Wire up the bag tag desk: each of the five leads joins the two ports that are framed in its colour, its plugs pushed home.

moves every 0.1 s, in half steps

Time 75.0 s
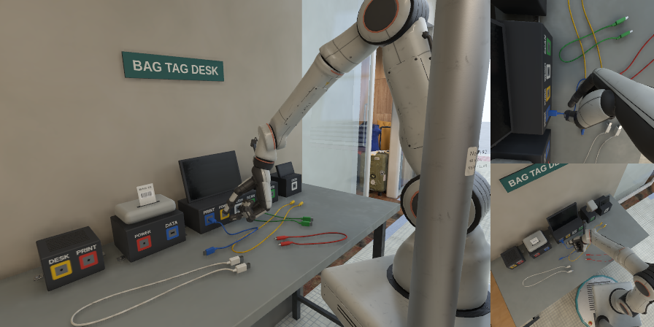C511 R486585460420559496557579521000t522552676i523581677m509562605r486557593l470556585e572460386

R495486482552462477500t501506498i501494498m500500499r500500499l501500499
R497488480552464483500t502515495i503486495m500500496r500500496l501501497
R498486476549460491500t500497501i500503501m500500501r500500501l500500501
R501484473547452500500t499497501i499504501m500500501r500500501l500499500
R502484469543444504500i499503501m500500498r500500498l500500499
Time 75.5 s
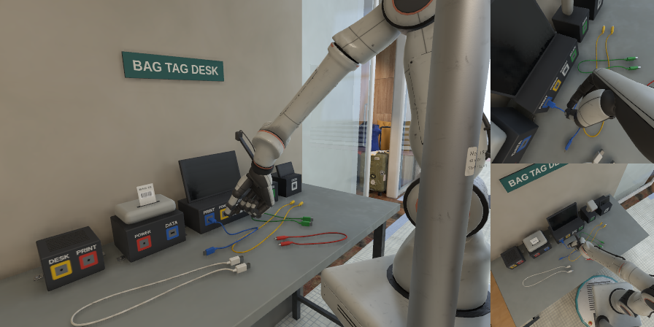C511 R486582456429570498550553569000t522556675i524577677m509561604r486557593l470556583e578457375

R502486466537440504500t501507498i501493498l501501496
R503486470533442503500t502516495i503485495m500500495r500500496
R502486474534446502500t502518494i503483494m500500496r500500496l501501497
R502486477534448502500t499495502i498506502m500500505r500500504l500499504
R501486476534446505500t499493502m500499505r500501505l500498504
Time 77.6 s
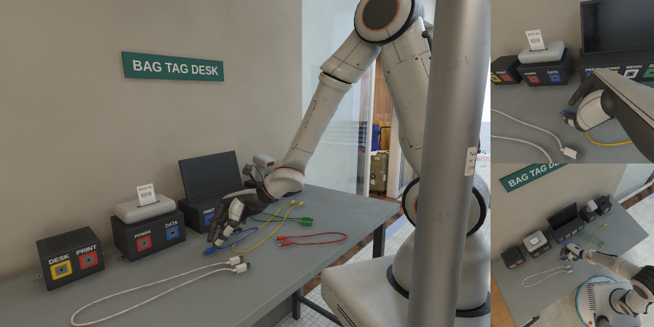C511 R473594433444575465454507589009t521545677i522588679m509562606r486557594l470555585e568461387

R499528499
R501518501
R500512500
hold
R501504499
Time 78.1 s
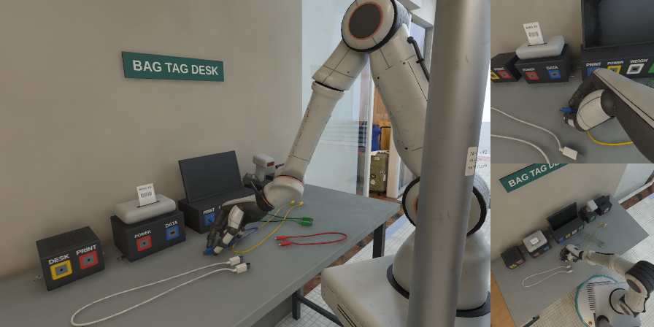C511 R473598433443575465454506588009t521545677i522588678m509562606r486557594l470555585e564463390

hold
hold
R500504497t500505500i500496500
hold
Rt500505500i500495500
R500504497t500504500i500495500
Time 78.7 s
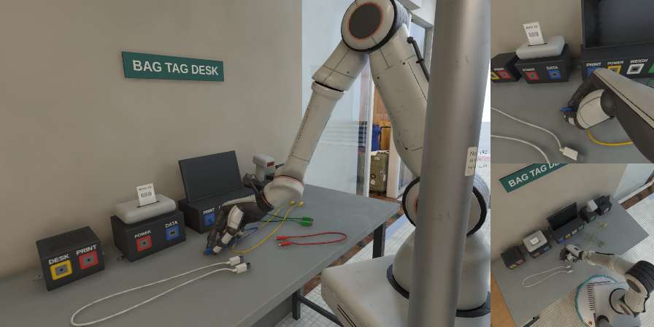C511 R473598433443575465454506588002t521549677i522584679m509562606r486557594l470555585e564463390

Rt500504500i501495500
Rt500504500i501495500
Rt500504500i501494500
Rt501508498i501492497m500500499r500500499l500500499
Rt503525490i505474489m500500496r500500496l500501497
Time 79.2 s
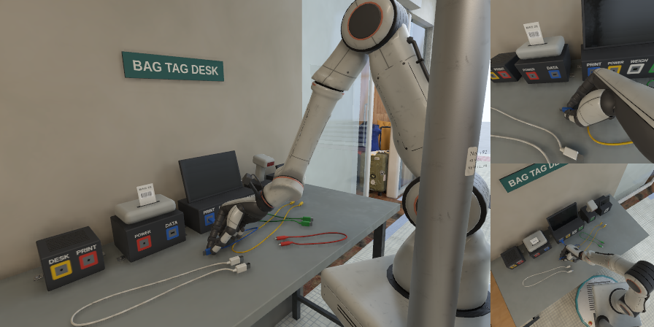C511 R473598433443575465454506588000t521552677i523579679m509561605r486557594l470555585e564463390

Rt505542480i508460478m500499495l501500496
R501502499t505543478i507457476m500500495r500500496l501501496
Rt504535484i503463481m500500495r500500496l501501496
Rt504528488i505469485m500500495r500500496l501501496
Rt505533485i506465482m500500496r500501496
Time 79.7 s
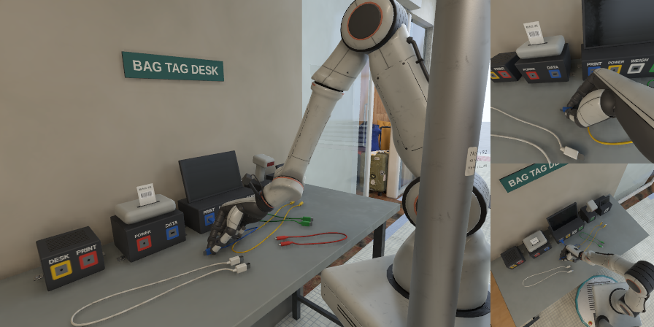C511 R473598432443575465454506588000t521555676i523578678m509562598r486557588l470557579e564463390

Rt507540481i509459478m500500496r500501496l500501497
R501498499t507544477i509455474m500500496r499501496l500501497
R501492499m500500496r499501496l500501497
R501474499503504503500t507541480i509458477m500501496r499501497l500501497
R500460497506508505500t506534484i507463481m500501496r500501497l500501497
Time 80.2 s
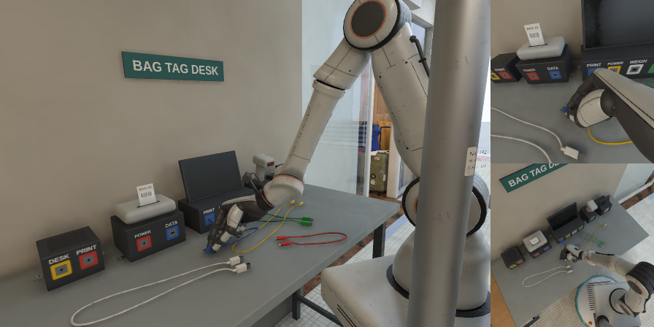C511 R473596432442575466455505589000t521555675i523578678m509562591r486558581l469558574e566462388

R497462494503518503500t505528489i505470486m500501496r500501496l500501497
R494474495497528500500t505524491i505474489m500501497r500502497l500501498
R491484492490534499500t506531487i506467485m500502499r499502499
R487490493479538496500t506536484i506463481r499503500l500500501
R486494495470540497500t507540481i507459478
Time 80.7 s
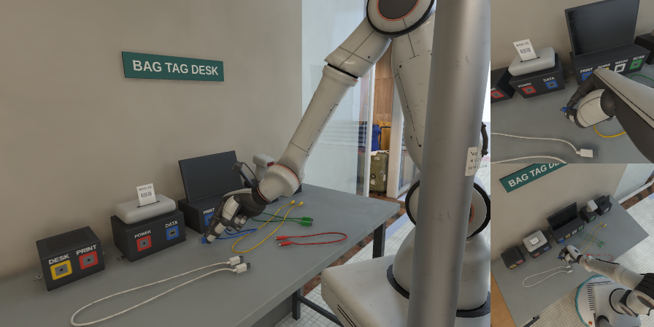C511 R471589432435573478480511597000t521555676i523578678m509564588r486561578l468560571e571458378

R484494493459542500500t508544477i510455474m500500501
R487498493451542503500t508544478
R487496496449544504500
R489498498451544503500
R487498496451544503500
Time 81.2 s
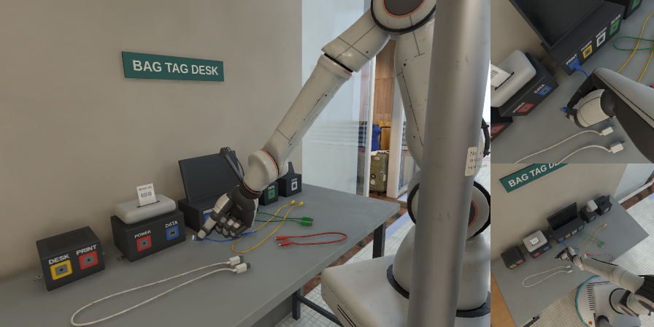C511 R466587430424561477518553583000t521555676i523578678m509564588r485562579l468560572e571458377

R487498496448544503500
R487496493445544503500
R487496493444540507500
R489498495445534512500
R490500496447530519500
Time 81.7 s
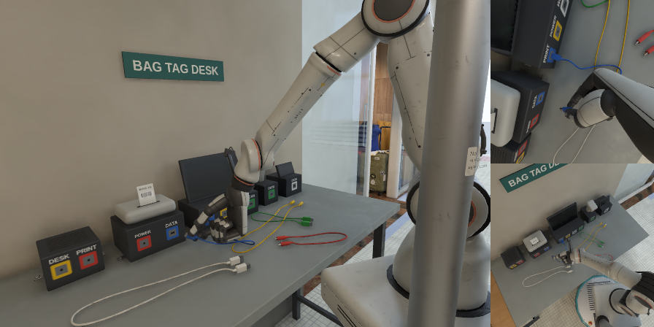C511 R462586429412545483538586534000t521555676i523578678m509564588r485562579l468560572e568459380

R491502497448530523500t507545477i510454474
R493504499453532527500
R492512503460530525500
R486520509464530524500
R485522513474522516500
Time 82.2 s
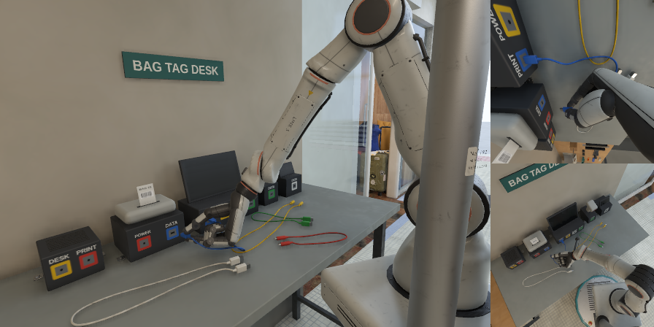C511 R457587430402520498520597486000t520555675i523578678m509564588r485562579l468560572e563462387

R492520514
R499512510
Rt507542480i509456477
Rt505535485i507462482m500500499r500501499l501501499
Rt504529489i506469486m500501497r500501498l500501498
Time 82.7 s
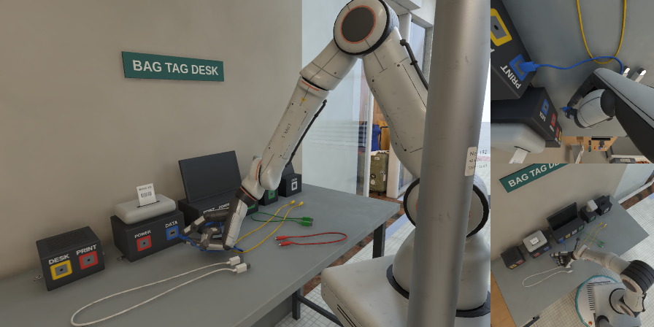C511 R456589432401517501516597480000t520555675i523578678m509564588r485562578l468560572e561464391

R501502499t503522492i504475490m500501498
R493508507i504476490r500500499l501500500
R481518520500502503500m500499502r500500501l501499501
R474518531
R473512532t504525491i504473489r500499501l501499502
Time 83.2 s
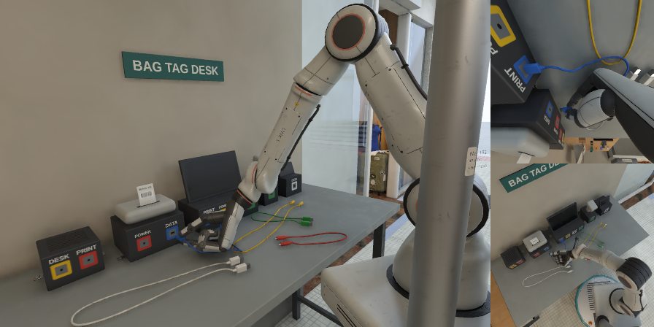C511 R453592435401516502515597480000t520555676i524578679m509565587r486562578l468560571e557467394

R480504528t504529488i505469486
R485500519t503522492i500476490l501500500
R492498512t506523492i497476489l501500500
R495500509t509521493i502477491
R497502506
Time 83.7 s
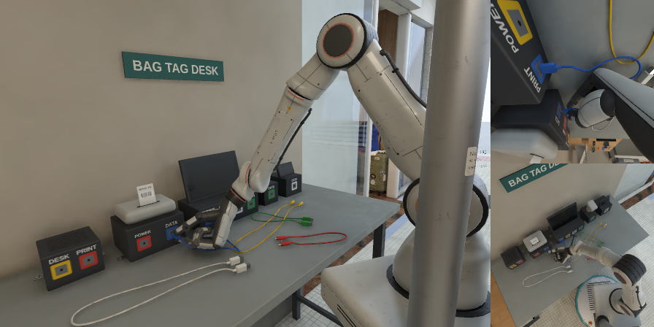C511 R448593441401516501515597480000t514555676i523576678m509564588r486561579l469559572e554469397

R496500504m500500501
R497498503
Rt510525491i505475489
Rt511530489i506470486
Rt511534486i507465483
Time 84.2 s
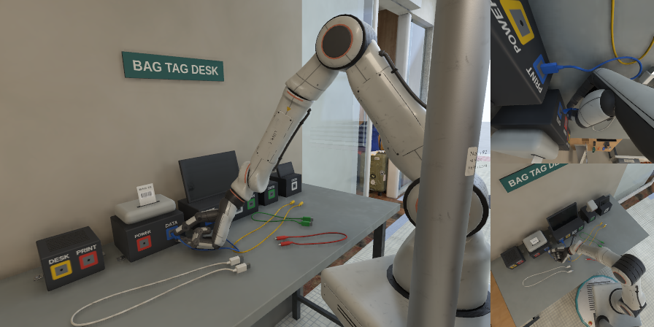C511 R448593441401516502515597480000t514555675i523576678m509564589r486561579l469559572e554469397

Rt512540482i508460479
R500500500t511536485i507464482
R504500496t511530489i505470486
R508500491t511523492i504476490m500500499
R510500490t510516496i502483494m500501497r499501498l500501499
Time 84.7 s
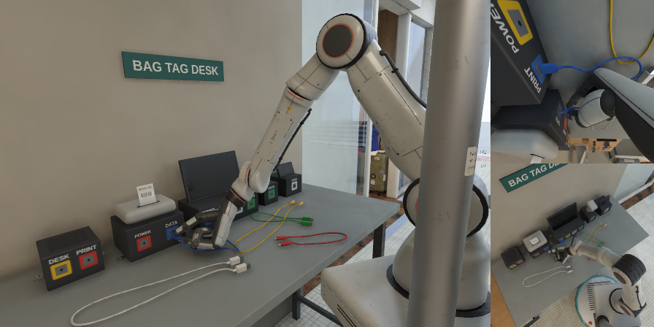C511 R448593441401516502515597480000t513556675i525576678m509564589r486561579l469559572e554469397

R512498487t508508499i498491497l500501498
R516494482t507507499i495493497m500500499l500501499
R522490477i499492497m500499502r500500501l501499501
R527490471t506508498m500498503r500499503l501499503
R527490471i501492498m500499504r500499503l501498503
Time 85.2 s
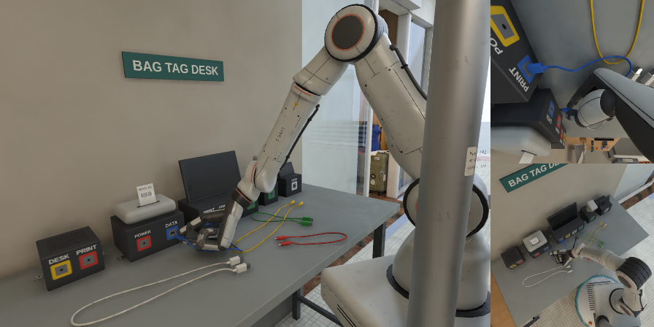C511 R453591435401516502515597480000t516553677i523577679m509564588r485561579l468559571e558466393

R522492477m500499504r500499503l501499503
R514496485r500499502
R505498494m500499502r500499502l501500502
Rm500500502
hold
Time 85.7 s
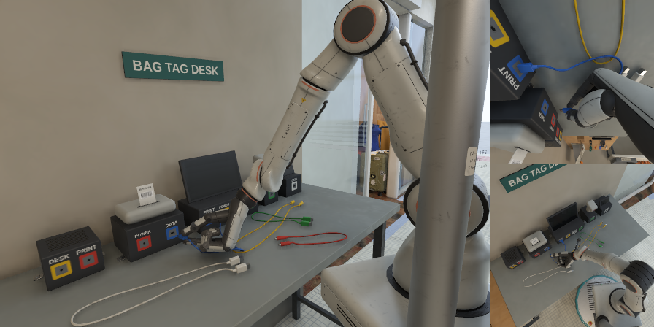C511 R456590432401516502515597480000t517553677i523578679m509563593r486560583l469558575e560464390

Rt505508498r500500501l501499501
R500498500503500500500t506510498i502490497l501500500
R501494499510502498500i502489496m500500498r500501498l501501499
R500488497525502494500t505511497m500501497r500501497l500501498
R497482494542500487500t505512497i501488496m500501496r500501497l500501498
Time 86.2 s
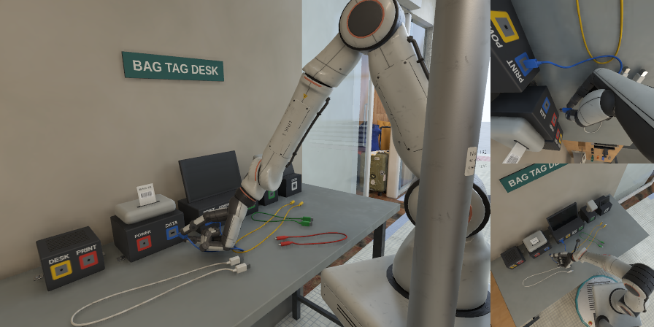C511 R456588432402519504518598493000t517553677i523577679m509564591r486560581l469559574e562463387

R494482495550500479500t505514496i502487496
R496484493553500473500t505516495i502485495l500500499
R498488493549500472500t506518495i503483494r500501499
R497494494540500477500t506519494i503481493
R494496497535500483500t506521493i503480492
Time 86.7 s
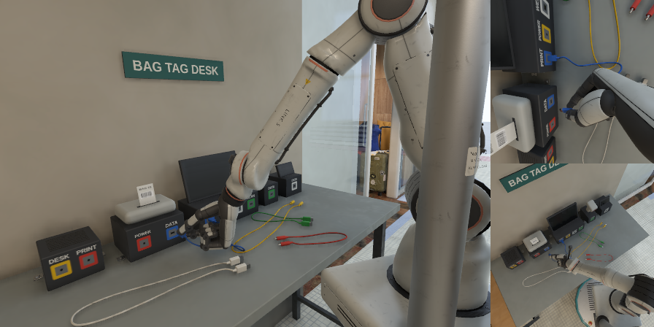C511 R455586431407535513537587532000t517553677i523577679m509564590r486561580l468559573e565460377

R494496497535500483500i503480492
R494496495543498475500
R494498495548496466500
R491498495547498459500
R490502493544502453500
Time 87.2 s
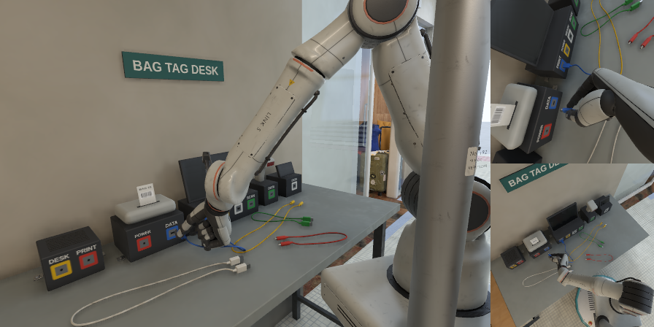C511 R454586431421554529558550564000t516554677i523577679m509564590r486561580l468559573e557462373

R487506491538508451500
R487514491532514448500
R486528492524518451500
R489540495517520458500
R493544496509514473500
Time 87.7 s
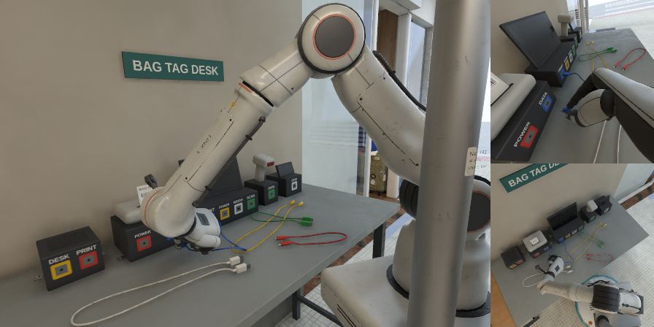C511 R453593430455573551578505562000t516554677i523577679m509564590r486561580l468559573e534475368

R499536499502504489500
R501524501501500496500
R500512500t506515496i502485495m500500499r499500499l501501499
R500504500t506511497i502490497
hold
